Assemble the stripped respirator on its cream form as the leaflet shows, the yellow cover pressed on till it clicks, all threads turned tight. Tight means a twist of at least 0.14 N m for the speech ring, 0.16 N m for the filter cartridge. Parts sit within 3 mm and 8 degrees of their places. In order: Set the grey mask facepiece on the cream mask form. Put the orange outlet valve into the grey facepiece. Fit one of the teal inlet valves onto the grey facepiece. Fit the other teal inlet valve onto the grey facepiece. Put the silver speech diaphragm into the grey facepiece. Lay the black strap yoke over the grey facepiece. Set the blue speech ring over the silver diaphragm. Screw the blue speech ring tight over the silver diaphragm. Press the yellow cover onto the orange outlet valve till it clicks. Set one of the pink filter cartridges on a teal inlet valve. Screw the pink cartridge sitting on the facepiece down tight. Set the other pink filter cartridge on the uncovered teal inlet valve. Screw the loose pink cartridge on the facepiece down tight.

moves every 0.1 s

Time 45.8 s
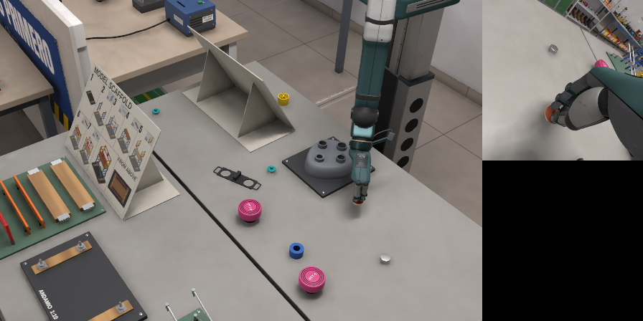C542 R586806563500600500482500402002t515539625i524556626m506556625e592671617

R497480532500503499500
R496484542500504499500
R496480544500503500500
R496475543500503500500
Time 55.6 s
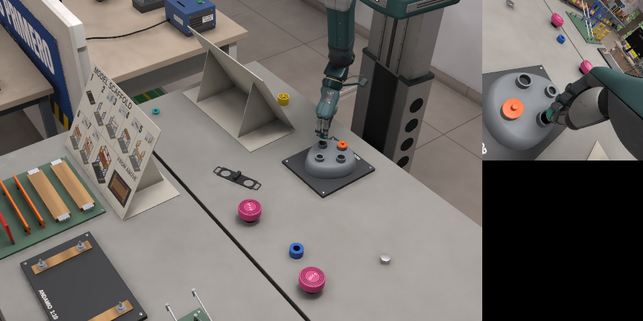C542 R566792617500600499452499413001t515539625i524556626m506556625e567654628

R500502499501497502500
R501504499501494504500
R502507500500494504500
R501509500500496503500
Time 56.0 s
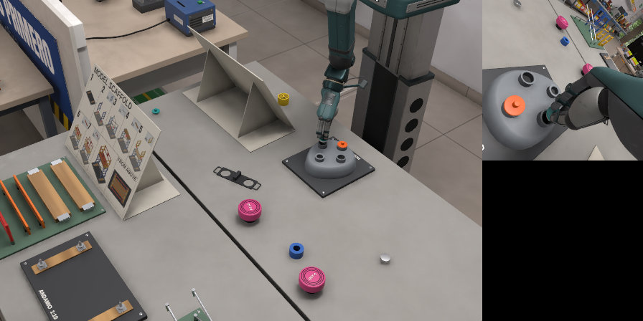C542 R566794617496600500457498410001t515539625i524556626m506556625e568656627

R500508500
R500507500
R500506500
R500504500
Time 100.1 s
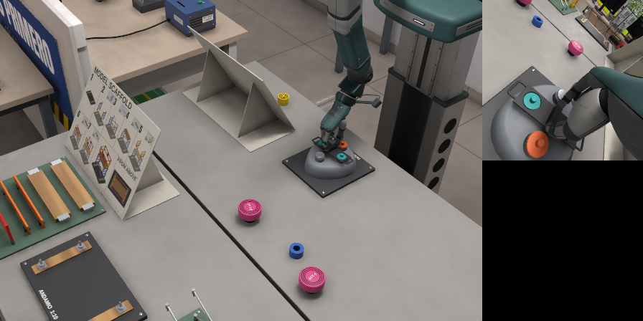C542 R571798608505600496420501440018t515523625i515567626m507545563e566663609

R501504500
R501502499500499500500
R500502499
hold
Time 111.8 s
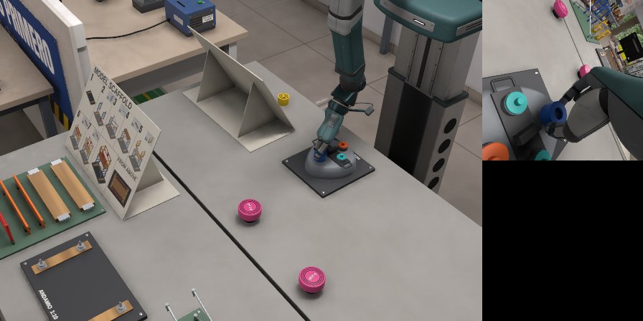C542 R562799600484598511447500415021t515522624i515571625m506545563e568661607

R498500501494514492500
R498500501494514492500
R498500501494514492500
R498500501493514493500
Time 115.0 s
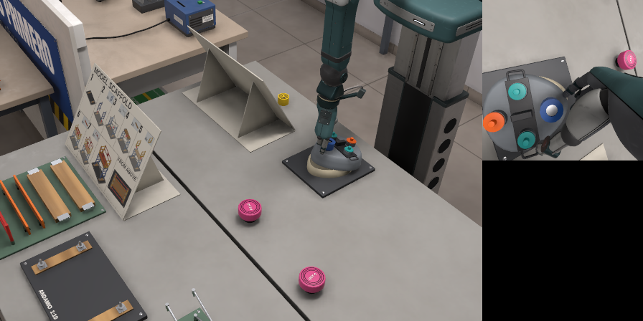C542 R567789607515584552470554422056t515498624i515594626m506544574e571642610

R500494507511466491500
R493498507504453497500
R490500507501448499500
R489501506501447499500
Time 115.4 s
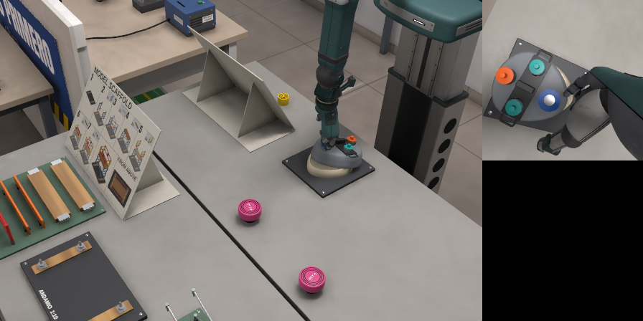C542 R562788610479580556528560425055t515499624i515595625m506544574e571641610

R487501502500446500500
R486500498500446500500
R488501496500447500500
R490504494500450500500
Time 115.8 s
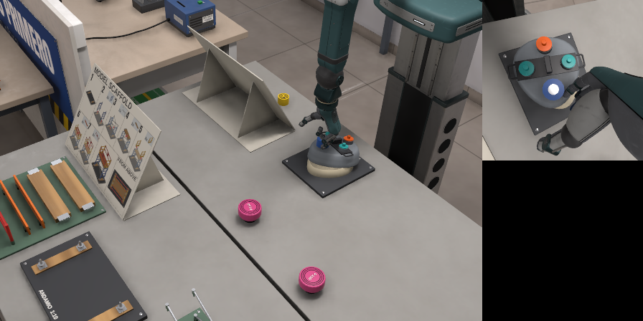C542 R555788607445580524573560469055t515499624i515594625m506544574e571642610

R494506496500469500500
R497507499
R499505500500499500500
R499503500500500500500
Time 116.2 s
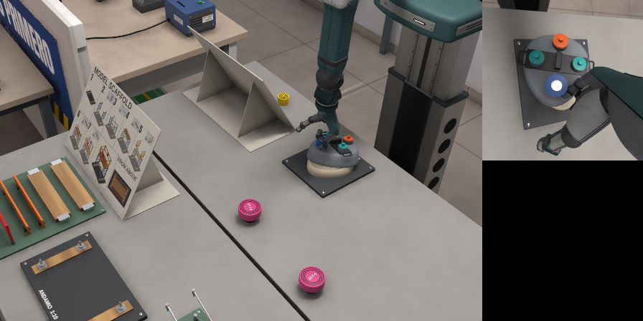C542 R554790606441580513578560483053t515499624i514592626m506544574e571643609

R499503500i501503499
Ri502504499
Ri502505499
R499502501500502500500i502506500
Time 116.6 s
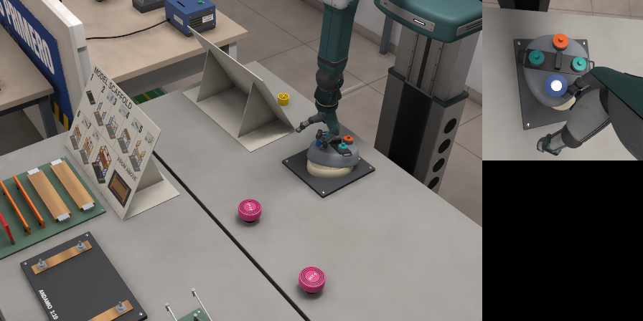C542 R555790606442580514578560483053t515499624i515591625m506544574e571644609

R501502502500512500500
R504502504500522500500i502507500
R505503504500527500500
R506503504500530500500i502509499
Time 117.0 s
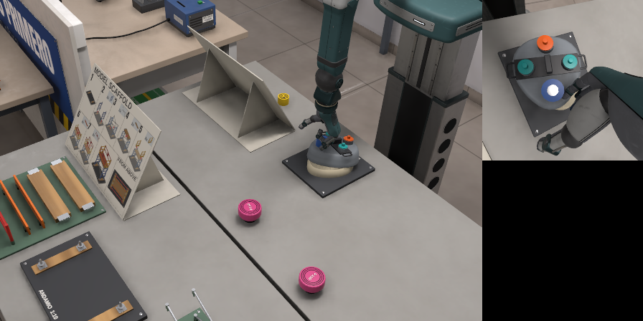C542 R556790608449580532569560459052t515499624i515590626m506544574e571644609

R509503504500540500500i501510498
R512503503500550500500i501511498
R513503501500555500500i501512498
R513502498500556500500i501513498
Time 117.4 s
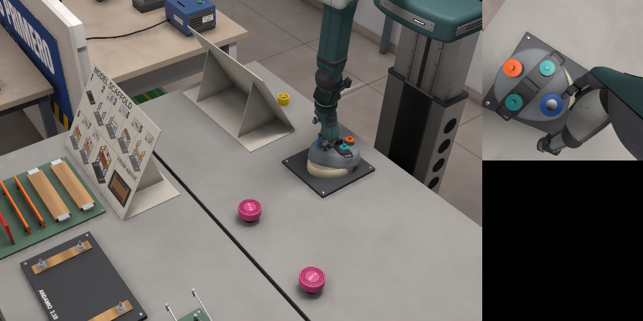C542 R563790610483580558522560423052t515499624i515589626m506544574e571644609

R513502494500556500500i501515497
R511502491500556500500i501515497
R509502489500556500500i501516497
R507502488500556500500i500514497
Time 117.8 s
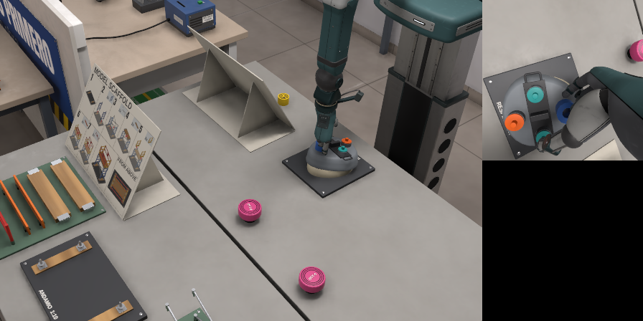C542 R569790606532580551458560432055t515499624i516595625m506544574e571644609

R504502487500556500500
R501502487500556499500i499502499
R498500487500555500500i499496501
R496500488500554500500i499493502
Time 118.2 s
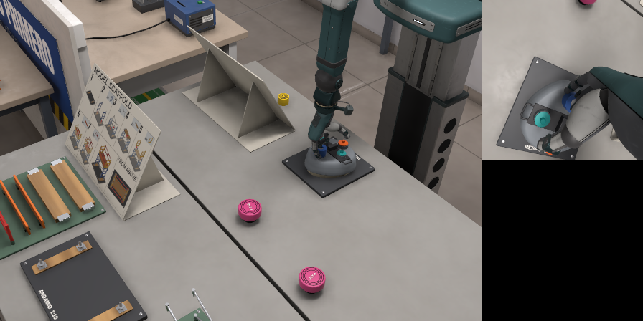C542 R570791598559580510421560487059t515499624i516602624m506544574e570644609

R493500489500555500500i499493502
R491500491500555500500i499493501
R489500493500555500500i499495501
R488500495500555500500i499496500
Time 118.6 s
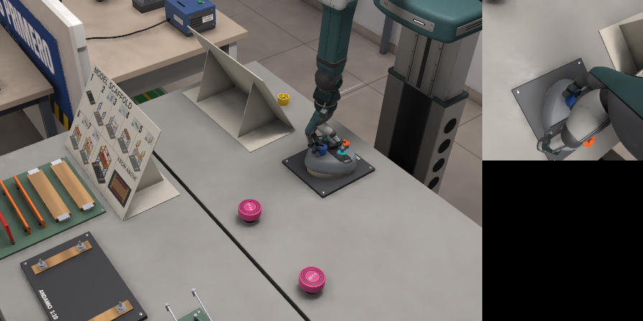C542 R565791593547580463437560550054t515499624i516594626m506544574e570644610

R488500498500555500500i499498500
R488500500500554500500
R488500503500555500500i498502500
R488501506500555500500
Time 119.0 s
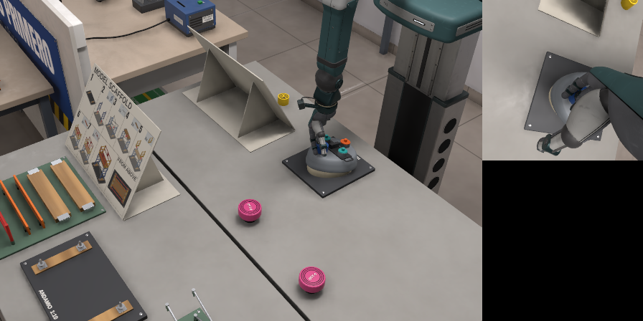C542 R558791592504580440495560580053t515499624i515590626m506544574e570644609

R490501509500555500500i498504500
R493501510500551500500i498506499
R498501508501532499500i498508498
R503501504501512499500i496508498
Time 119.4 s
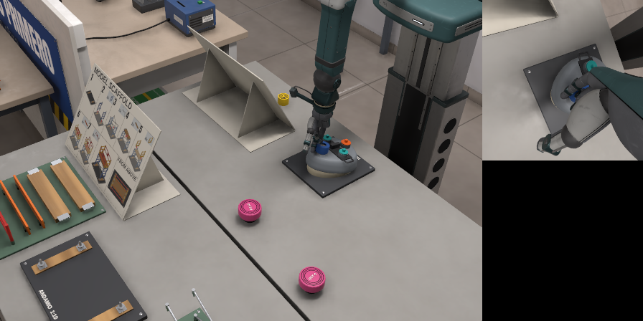C542 R553791595470580448539560569053t515499624i517589627m506544574e570644610

Ri496509497
Ri495509497
R505500501i495510497
R506495501i494510497
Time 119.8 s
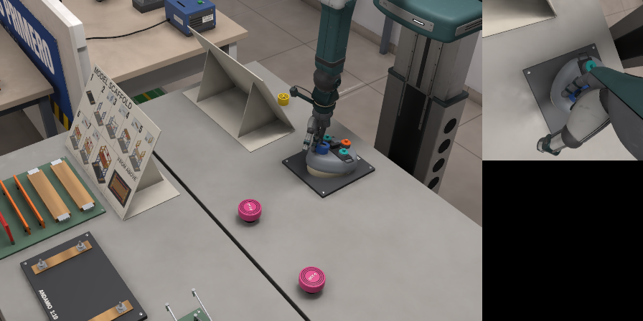C542 R553790595470580448539560569054t515499624i518593626m506544574e570644610

R506491500500497500500i493509498
R508492496500477500500i493508498
R508496492500455500500
R509499492500445500500i499500500
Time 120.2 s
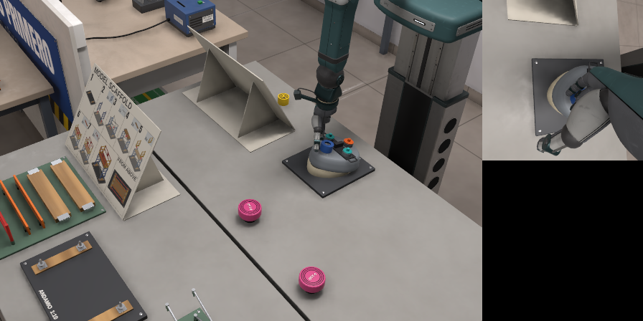C542 R557788593497580440504560580058t515499624i511601624m506544574e571641610

R511500493500443500500i503496501
R514500496500442500500i504494502
R514500499500442500500i504494501
R513500503500443500500i502497501
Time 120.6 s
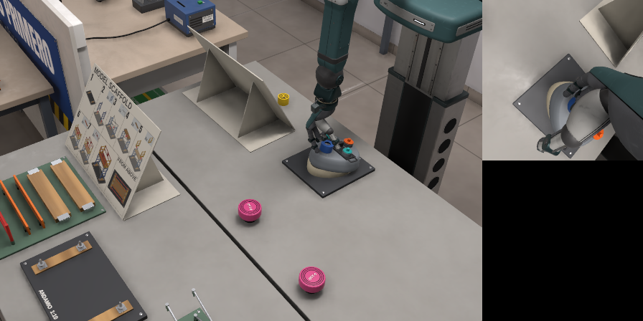C542 R565788592545580460441560554055t515499624i515595625m506544574e571641610

R513500506500443500500
R511499508500443500500
R509499510500442500500
R507500512500442500500
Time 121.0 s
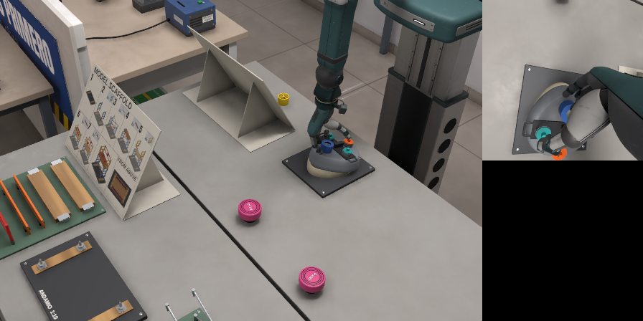C542 R570788598560580508421560489055t515499624i515595626m506544574e571641610

R504500514500442500500
R501500514500442500500
R498500514500442500500
R495500513500443500500
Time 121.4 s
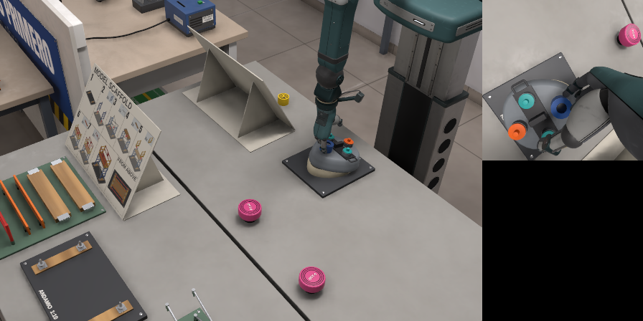C542 R569788606531580551458560432055t515499624i515595625m506544574e571641610

R492500512500443500500i500499500
R490500510501442499500
R488500508501442499500
R487500504500443500500
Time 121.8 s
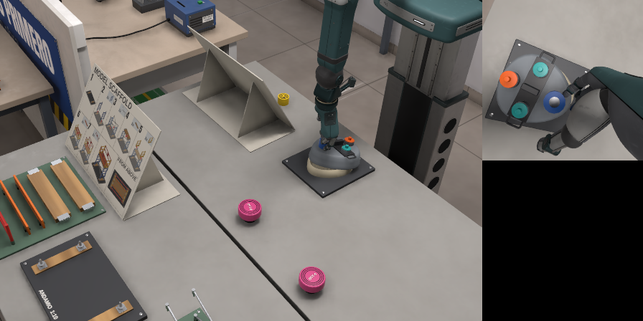C542 R562788610481580557526560425055t515499624i515595625m506544574e571641610

R487500502500443500500
R487500499500442500500
R487500496500442500500
R488500492500443500500
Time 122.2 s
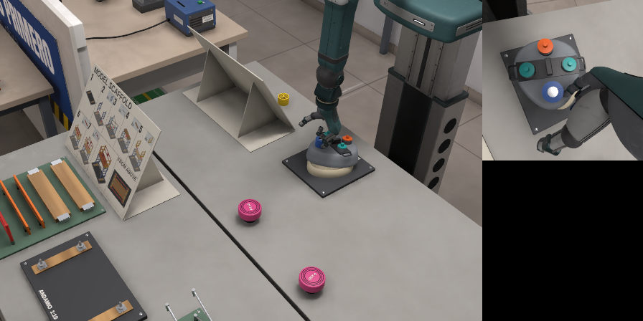C542 R555788607444580522575560472055t515499624i515594625m506544574e571641610

R489500490500443500500
R492502488500442500500
R495504488500446500500
R498507492500466500500
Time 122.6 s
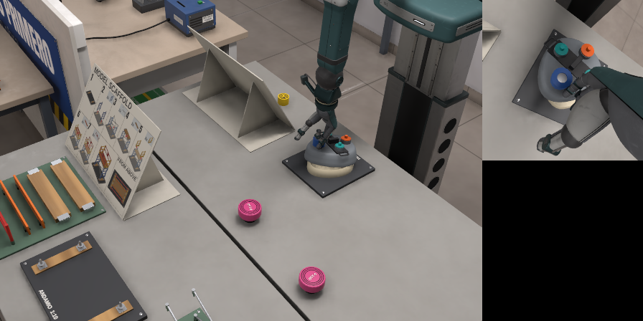C542 R552789600446580474572560534055t515499624i515594625m506544574e571642610

R500509498
R500506500
Ri501504499
hold
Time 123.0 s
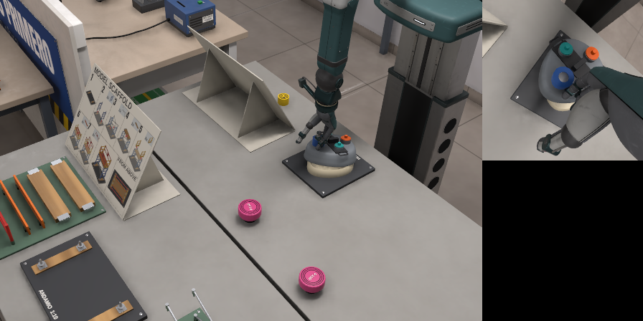C542 R553790600448581473571559538053t515499624i515590626m506544574e571644609

Ri501506499
R498503499499500501500i501507499
R499503500499502501500i501508499
R500503503499512501500
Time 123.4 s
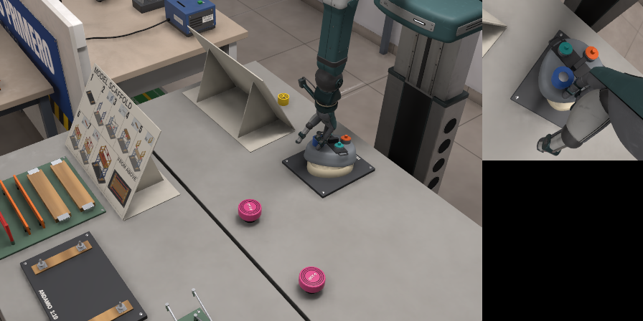C542 R553790600447581475573559536053t515499624i515591625m506544574e571644609

R501502506500523501500i501509499
R502502507500529501500
R502503507499532501500i501510499
R505503508499542501500i500511499
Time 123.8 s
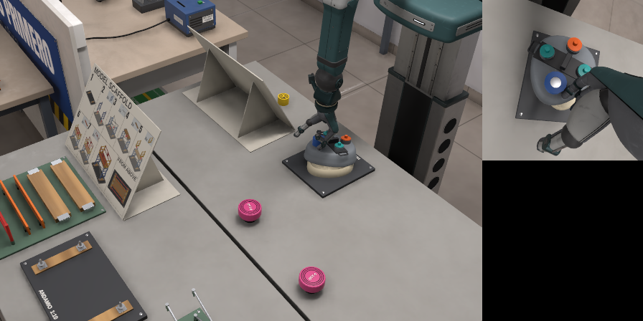C542 R553790604441580496580560507053t515499624i516590626m506544574e571644609

R508503510500553501500
R511503509500558500500i500513498
R513503506500558500500i500514497
R514503503500558500500i501515497
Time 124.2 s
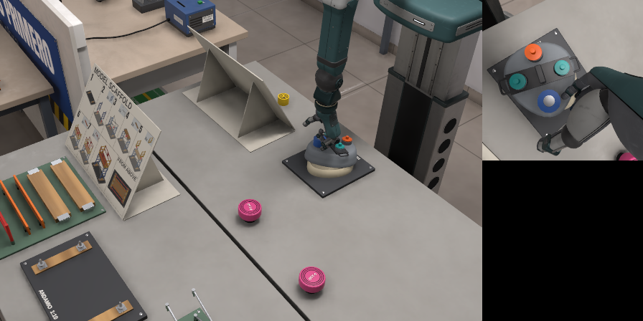C542 R558790609456580541559560446053t515499624i515589627m506544574e571644609

R515503500500559500500i501516496
R514502497500559500500i501517496
R513503494500559500500i501518496
R511503491500559500500
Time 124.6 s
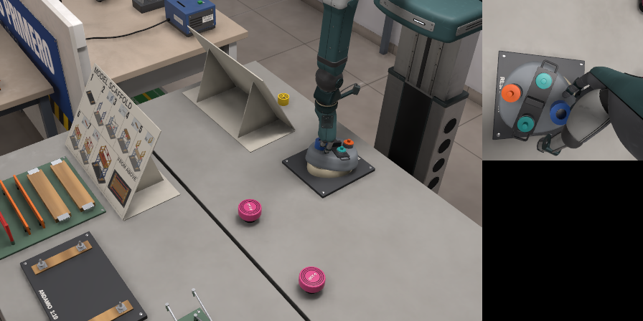C542 R566790609504580560495560420054t515499624i515593626m506544574e571644609

R509503489500559500500i501515496
R505503487500559500500
R502503485500559500500i500516496
R499503484500559500500i500516496
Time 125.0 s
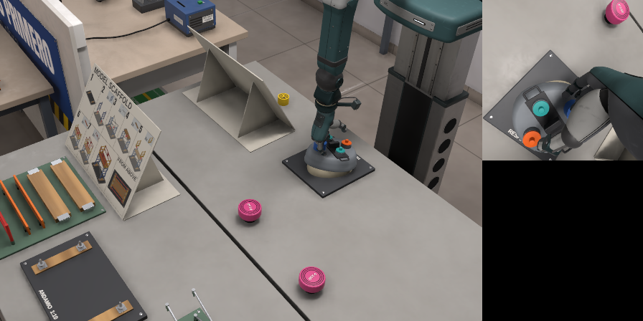C542 R571790603549580536436560453054t515499624i516592625m506544574e570644610

R496502484500559500500i500518496
R493503485500559500500
R490503487500559500500i501519496
R488503489500559500500i501521495
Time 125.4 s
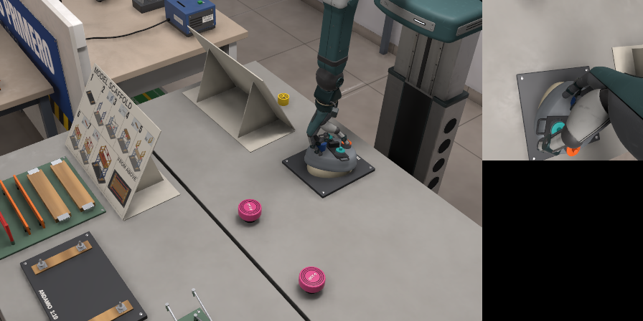C542 R568790595556580478425560528054t515499624i515593626m506544574e570644610

R487504492501558499500
R486505496501559499500i501519495
R486505499500559500500
R487504503500559500500
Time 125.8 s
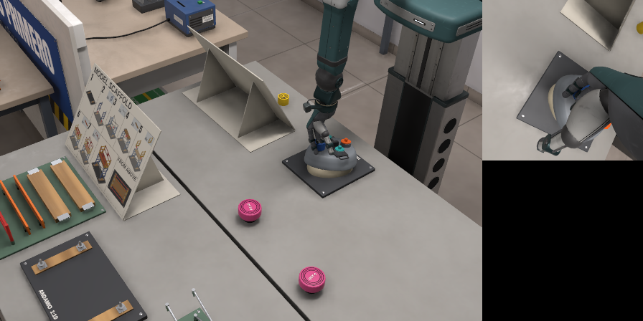C542 R561790591520580443474560575055t515499624i515594626m506544574e570644610

R488505506500559500500
R489505509500559500500i501519495
R492506510500555500500
R496506508500535500500
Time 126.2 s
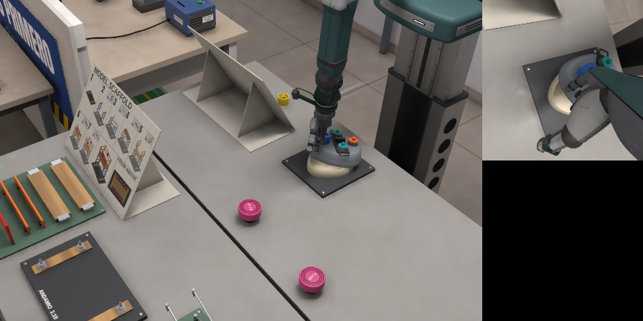C542 R554791595473580447537560571063t515499624i516610622m506544574e570644609

Ri499499500
Ri499486504
Ri499484504
R500499500
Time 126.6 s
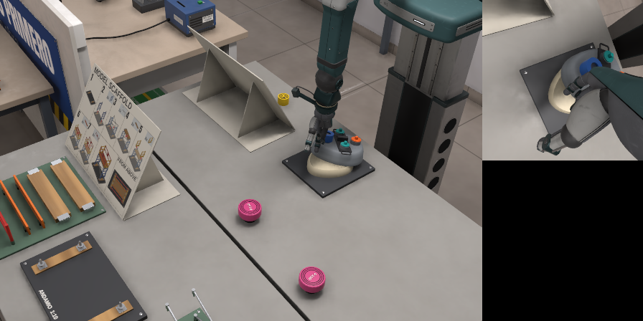C542 R554791596470580448540560569056t515499624i515598625m506544574e570645609

R500494500i500495501
R500490499500497500500
R503492495500476500500i500499500
R507497492500454500500
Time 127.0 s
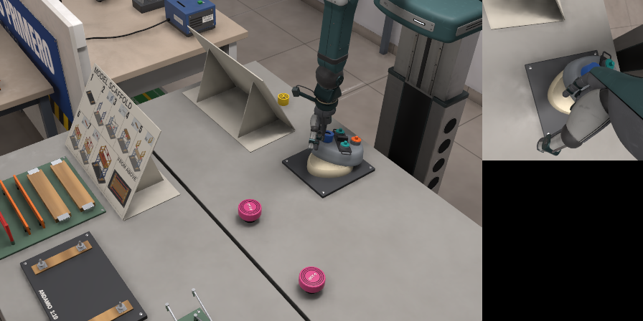C542 R556788594484580442521560577055t515499624i515594625m506544574e571642610

R511500492500444500500
R512500493500442500500
R513500497500442500500
R514500500500443500500
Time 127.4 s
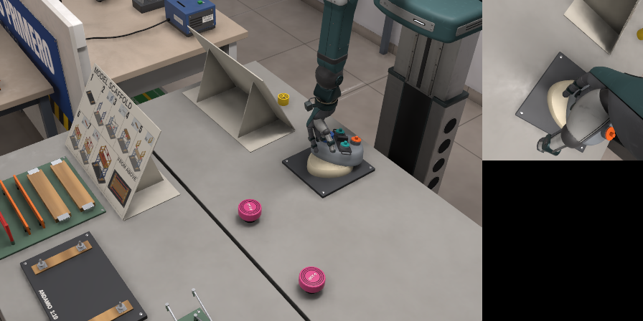C542 R563788592535580451455560566055t515499624i515594625m506544574e571642610

R514500503500443500500
R513500505500442500500
R511500508500442500500
R509500510500442500500
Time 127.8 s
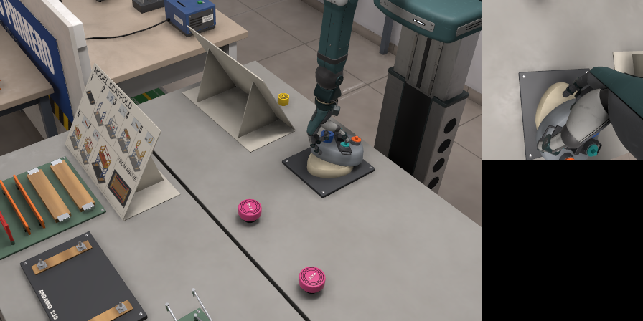C542 R569788595559580489422560515055t515499624i515594625m506544574e571642610

R507500512500442500500
R504500514500443500500
R501500514500443500500
R498500514500442500500
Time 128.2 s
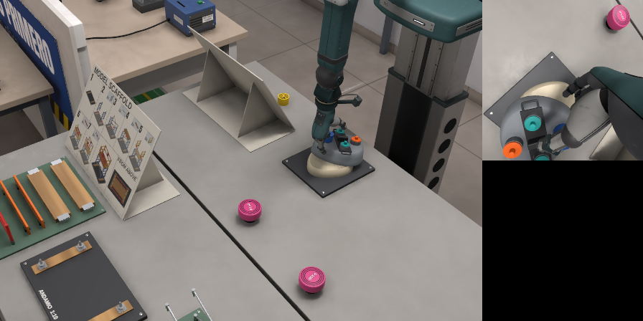C542 R570788603547580538438560450055t515499624i515594625m506544574e571642610

R495500513500442500500
R492500512500443500500
R490500509500442500500
R488500507500442499500
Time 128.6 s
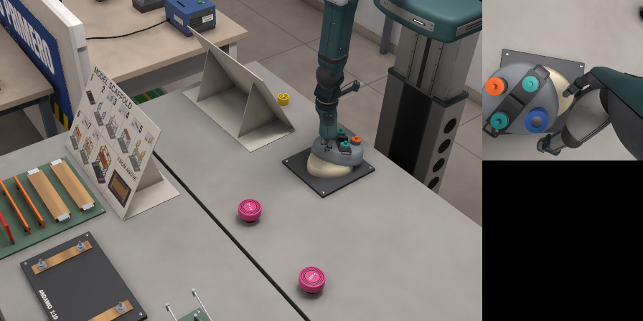C542 R565788609500580560500560420055t515499624i515594625m506544574e571642610

R487500504501442499500
R486500502500443500500
R486500499500443500500
R487500496500442500500
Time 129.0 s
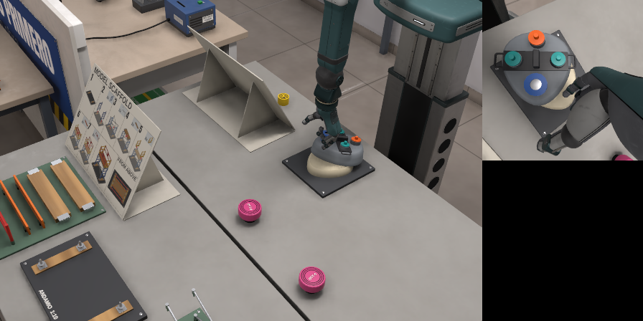C542 R557788608450580533567560456055t515499624i515594625m506544574e571642610

R489500493500442500500
R490500490500442500500
R492501488500443500500
R495504488500447500500
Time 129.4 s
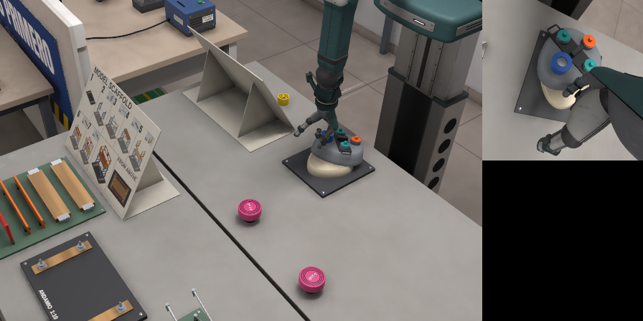C542 R552789602443580483577560523055t515499624i515594625m506544574e571642610

R498507492500467500500
R500508497500488500500
R500505499
hold
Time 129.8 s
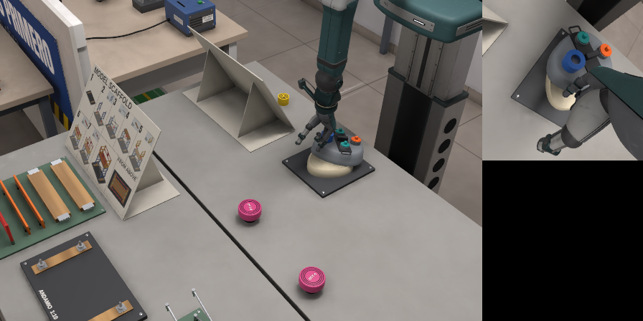C542 R552791600447580472571560538055t515499624i515594625m506544574e570645609

hold
R501501504500513500500
R502502506500524500500
R502502507500528500500
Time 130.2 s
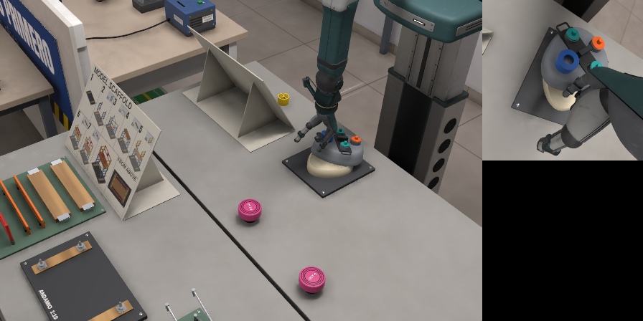C542 R553792602442580485577560520055t515499624i515594625m506544574e570645609

R502501507500531500500
R505500508500541500500
R508500509500552500500
R511500508500557500500
